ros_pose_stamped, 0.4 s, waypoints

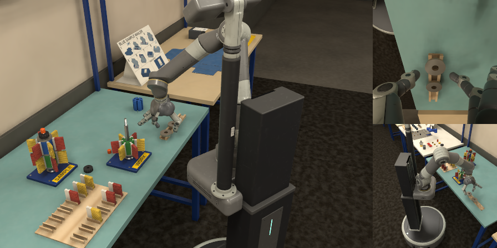R 516 32 58, 16 -21 -97, 84 54 2, 71, tips 0 -48 176, 30 125 157, 0 46 178, -30 125 157. Base. Camera -800 831 986, 70 -49 -51, -58 -82 -1
pose: {position: {x: 0.5159, y: 0.0316, z: 0.0576}, orientation: {x: 0.476, y: 0.869, z: -0.052, w: 0.120}}
gripper: {position: 0.0711}
thumb: {thumb_x: 0.0000, thumb_y: -0.0483, thumb_z: 0.1757}
index: {index_x: 0.0303, index_y: 0.1248, index_z: 0.1570}
middle: {middle_x: 0.0000, middle_y: 0.0461, middle_z: 0.1777}
ring: {ring_x: -0.0303, ring_y: 0.1248, ring_z: 0.1569}
base: {forward: 0.0000, left: 0.0000, turn_left: 0.000}

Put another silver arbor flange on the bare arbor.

pose: {position: {x: 0.5178, y: 0.0351, z: 0.0273}, orientation: {x: 0.477, y: 0.869, z: -0.052, w: 0.122}}
gripper: {position: 0.0714}
thumb: {thumb_x: 0.0000, thumb_y: -0.0487, thumb_z: 0.1758}
index: {index_x: 0.0303, index_y: 0.1247, index_z: 0.1570}
middle: {middle_x: 0.0000, middle_y: 0.0464, middle_z: 0.1778}
ring: {ring_x: -0.0303, ring_y: 0.1242, ring_z: 0.1567}
